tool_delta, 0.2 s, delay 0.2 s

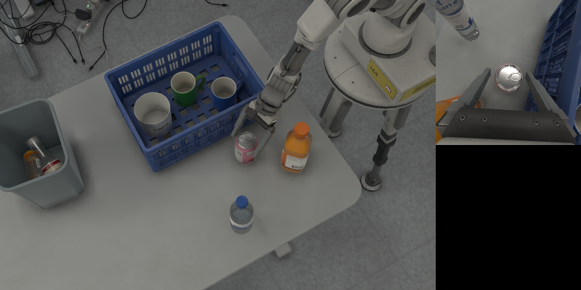R 31 1333 613, -39 85 -35, -67 0 74, 80. Camera 1439, -3 91 41, 100 4 0

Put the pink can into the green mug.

R498502500493487513500
